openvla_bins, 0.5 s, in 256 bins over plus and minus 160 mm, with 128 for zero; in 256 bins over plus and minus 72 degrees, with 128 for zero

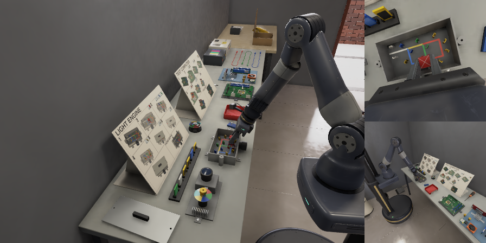R 234 80 1216, -39 70 59, 29 -52 80, 25. Base. Camera 771, -2 -85 -53

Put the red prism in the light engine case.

128 133 130 128 129 128 0 128 128 128
